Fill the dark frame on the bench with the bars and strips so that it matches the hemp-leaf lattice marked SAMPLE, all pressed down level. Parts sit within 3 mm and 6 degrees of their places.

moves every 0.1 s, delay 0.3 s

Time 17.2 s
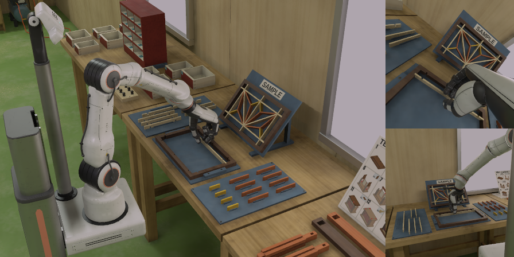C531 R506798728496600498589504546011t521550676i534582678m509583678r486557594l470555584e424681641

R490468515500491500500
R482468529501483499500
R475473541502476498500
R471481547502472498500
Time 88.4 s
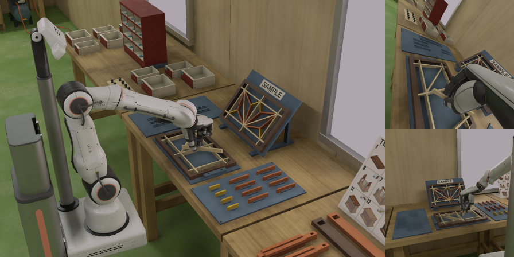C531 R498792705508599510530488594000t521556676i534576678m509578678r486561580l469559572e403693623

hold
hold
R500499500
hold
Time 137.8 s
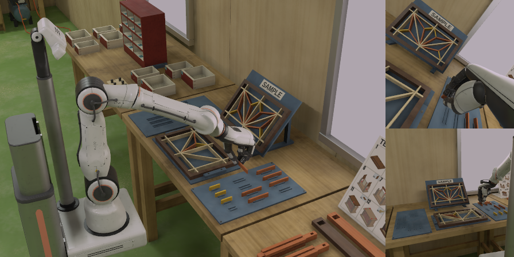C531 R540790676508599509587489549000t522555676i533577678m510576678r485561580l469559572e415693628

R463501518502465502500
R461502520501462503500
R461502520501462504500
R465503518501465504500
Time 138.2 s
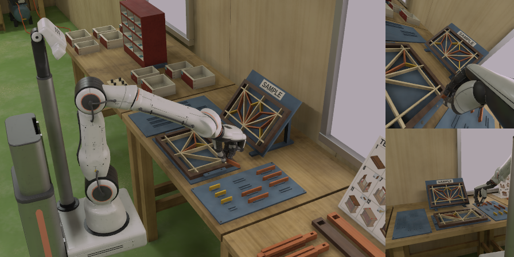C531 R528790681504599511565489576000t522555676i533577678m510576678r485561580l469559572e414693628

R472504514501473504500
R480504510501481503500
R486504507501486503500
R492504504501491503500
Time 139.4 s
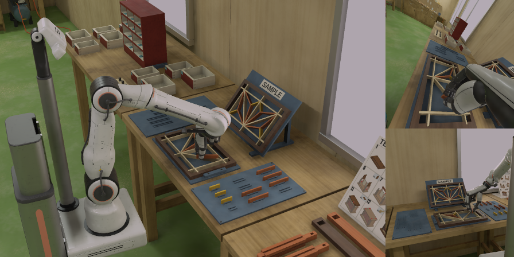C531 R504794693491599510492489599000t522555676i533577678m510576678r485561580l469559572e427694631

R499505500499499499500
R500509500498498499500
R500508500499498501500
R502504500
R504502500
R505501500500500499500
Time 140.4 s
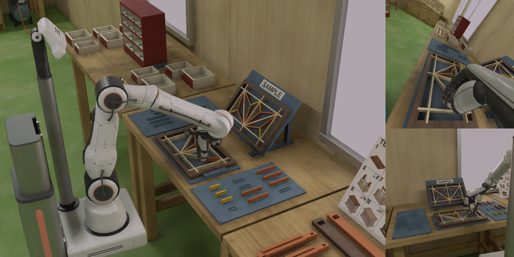C531 R506797694491599508489491599000t522555676i533577678m510576678r485561580l469559572e430694632

R497506499500500495500
R497506499500500495500
hold
hold
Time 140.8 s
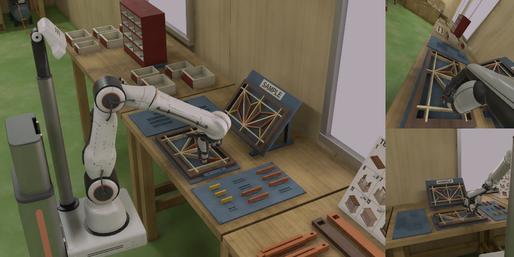C531 R507799694497600509489491599000t522555676i533577678m510577678r485561580l469559572e429694632

hold
Rt502515495i499493498m499492497
Rt500499500i500499500m500499500
Ri500501500m500501500
Rt500499500i500502500m500502500
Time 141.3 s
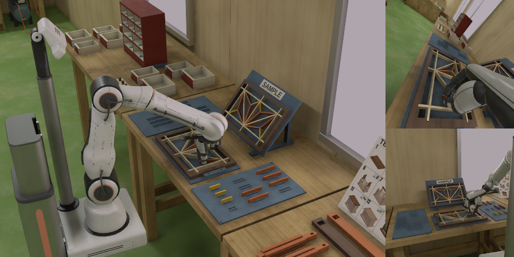C531 R506801694500600509489491599000t522555676i533577678m510577678r485561580l469559572e427694632

Rt500499499m500502499
Rt500498499i500503499m500502499
Rt500496500i499503500m500504500
Rt500498500m500503500
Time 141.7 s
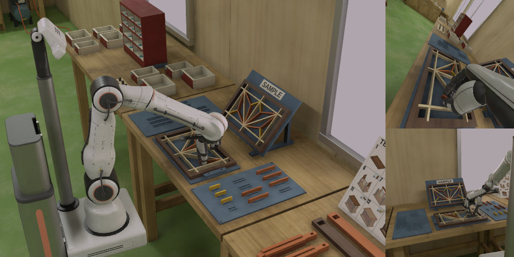C531 R507801694500600509489491599005t522553677i533579678m510579678r485561580l469559572e427694632

hold
R500498499m500503501r501500500l499500500
R500494499
R500486499
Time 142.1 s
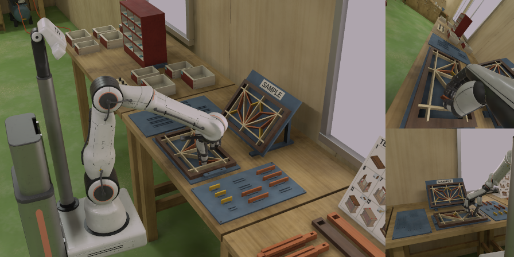C531 R506801694500600509489491599009t522551676i532582678m510581677r485561580l469559572e427694631

R503482495500506500500m500501500r500499502l501500502
R510484488500516500500i501501500r499499502l503496504
R517488482501526500500m499500500r499498508l501498504
R522491477501533500500r500498506l501498507
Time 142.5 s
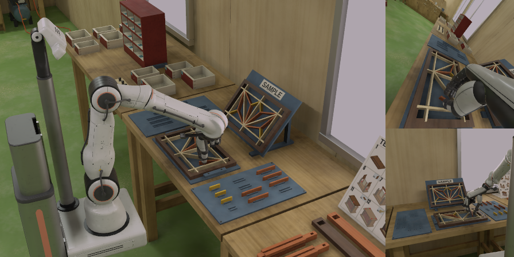C531 R507798694500600509489491599011t522550676i532582678m510583678r486560580l468559572e426693631

R524493473500537500500r500499504l501499506
R525495473499538499500r500500503l501500504
R524496475499536498500r500500503l500500503
R522498477499533498500r500500503
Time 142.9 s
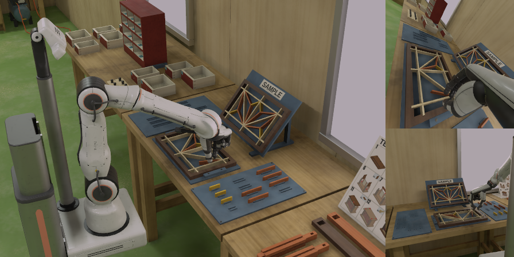C531 R515792685503600509532490594012t522550676i533583678m509584678r486558587l469556579e416693628

R519499480499529498500r500500503l500500502
R517499482499526498500r500500503l501500502
R515498485499522498500
R513499487499519498500r500499501
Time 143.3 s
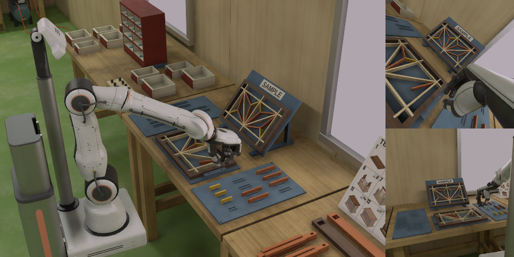C531 R525791674506600507575491566012t522550676i533583678m509584678r486558591l469556583e407693627

R512499488498518499500
R511499489498516499500
R511499490499515499500t500500501
R511500490499515499500
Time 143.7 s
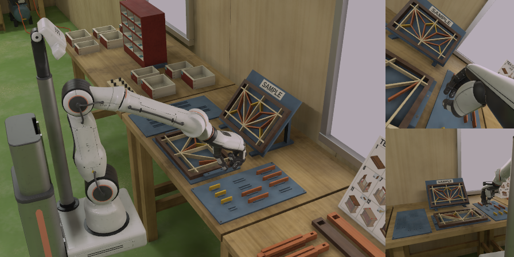C531 R532791668509600505592490538012t522550676i533583678m509584678r486557593l470556585e404693626

R511500489499516499500
R512500488499517499500
R514500486499519499500
R517500484499523500500
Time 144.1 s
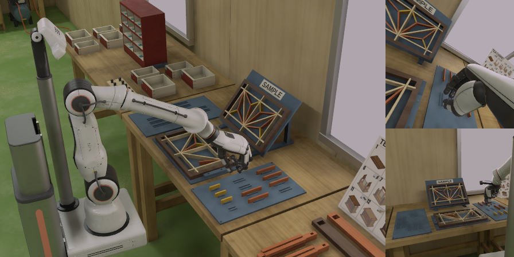C531 R537791663510599503598490515012t522550677i533583678m509584678r486557593l470556585e406693626

R520500481498527500500
R524500478498533499500
R527501475498537499500
R528502474498539499500
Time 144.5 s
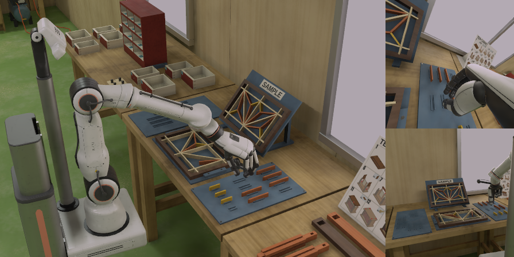C531 R543791656510600500598491484012t522550677i533583678m509584678r486557593l470556585e411693627

R526503475498537500500
R522504479498531500500
R517505484498524500500
R512505489498517500500
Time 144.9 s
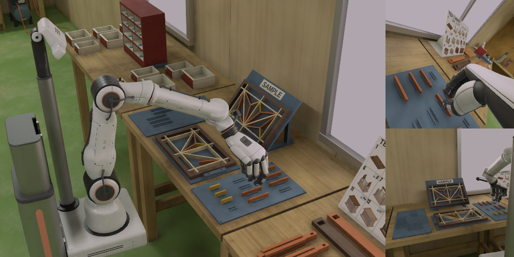C531 R554791645508600495575491435012t522550677i533583678m509584678r486557593l470556585e428694633

R508505492499511500500
R504504495499506500500
R501503497499503500500
hold
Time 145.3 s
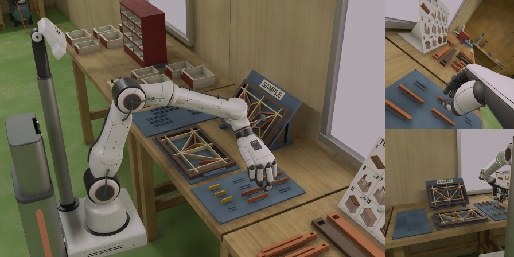C531 R561793639506600492550490414012t522550677i533583678m509584678r486557593l470556585e444699638

hold
R499500500
hold
hold
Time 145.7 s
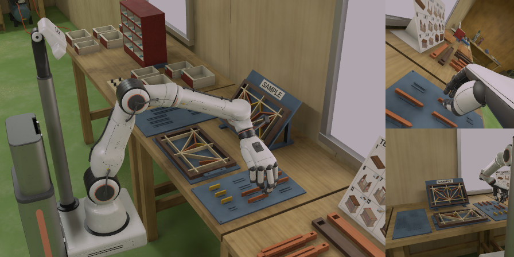C531 R562794638505599491546490412012t522550677i533583678m509584678r486557593l470556585e447700639

hold
R499504499
R499509499500501499500
R499512499
R499511500500500500500
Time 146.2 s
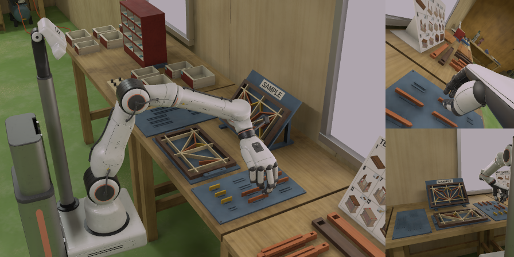C531 R562795638505599491546490412012t522550677i533583678m509584678r486557593l470556585e447700639

R499509500
R499506499
R499503499
hold
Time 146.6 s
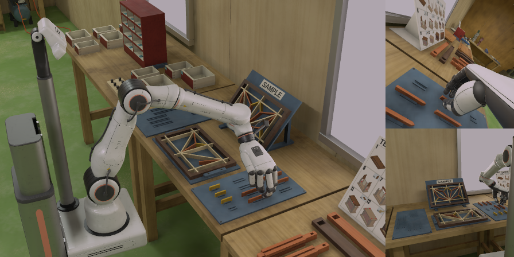C531 R562800638506599491545489412012t522550677i533583678m509584678r486557593l470556585e449701640

hold
Rt500503500i500496500m500497500
Rt500506500i500494500m500495500
Ri500493500m500495500
Rt500506500i500493500m500495500
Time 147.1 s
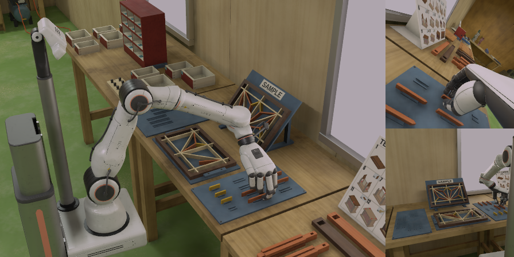C531 R562801638505599491546489412012t522550677i533583678m509584678r486557593l470556585e449701640

Rt500502499i500497499m500499499
Rt501513495i499493497m499495497r500501498l500500498
Rt502525490i497489494m499490494r500500496l501500496
Rt503533486i496484493m499486493r500500496
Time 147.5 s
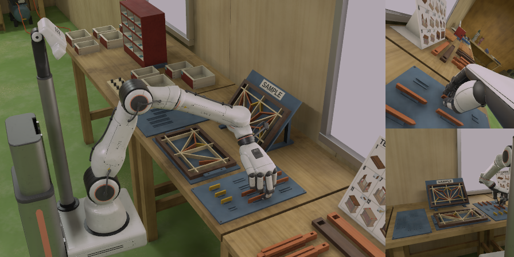C531 R562801638506599491546489412003t522554678i534578679m509579679r486557593l470556585e449701640

Rt503531487r500500496l501501496
Rt503530488r500500496l501501496
Rr500501496
R499498500r500501496l500501497
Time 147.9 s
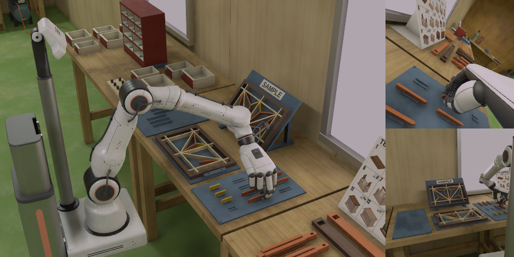C531 R562801638505599491546489412000t522556676i534578678m509578677r486557590l470556582e449701640

R499496500r500501496l500501497
R499489499
R498483501500501500500r499501497l500501497
R491479508500505500500
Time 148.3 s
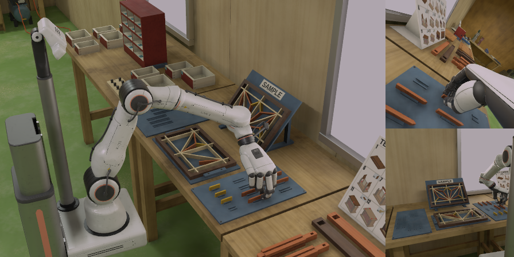C531 R562801638505599491546489412000t522557676i534578678m509578677r486557586l470557578e449701640

R481479516500510499500
R469483528501516499500r500502498l500501498
R459490537501522499500
R454494542500525499500
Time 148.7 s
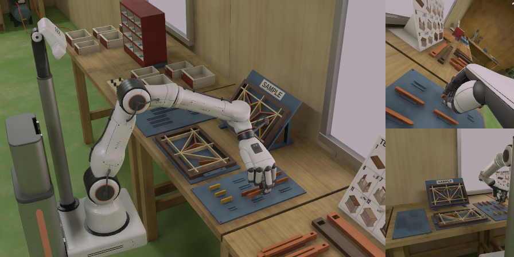C531 R560795639505599491543489410000t522557676i534578678m509578677r486558581l469559574e447700640

R454497542500526499500
R454499541500526500500
R454500541501525501500
R453501542501525500500
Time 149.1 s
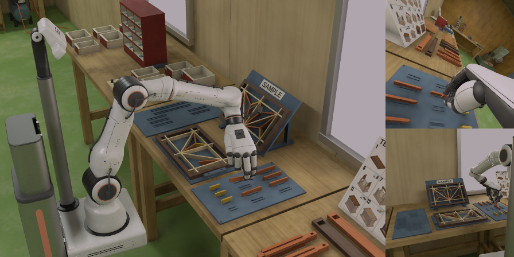C531 R544790654506599490514490401000t522557676i534578678m509578677r486560579l469560572e445700645

R453502542500526500500
R454503541500526500500
R456504539501525501500
R462504533501521501500
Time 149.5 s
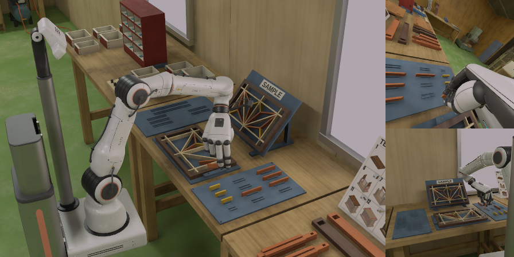C531 R525789672505599489476490403000t522557676i534577678m509578677r486560579l469560572e446702652

R471504526500516501500
R479505518500512501500
R486506510501508501500
R492505505
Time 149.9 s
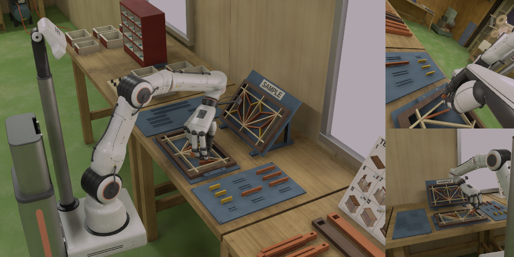C531 R506791689503599487443491418000t522557676i534577678m509578677r486560579l469560572e447705659

R496504502501502501500
hold
R499500499501500500500
hold
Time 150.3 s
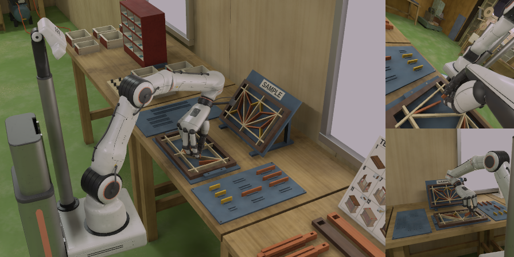C531 R499793695501599486433490426000t522557676i534577678m509578677r486560579l469560572e447706662

hold
hold
hold
hold
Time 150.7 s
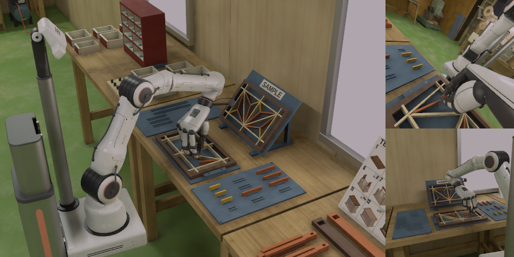C531 R499794695500599487433490427000t522557676i534577678m509578677r486560579l469560572e447707662

hold
hold
R500499498
hold
Rt504529488i496483493r499501500
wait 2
R499504499499500502500
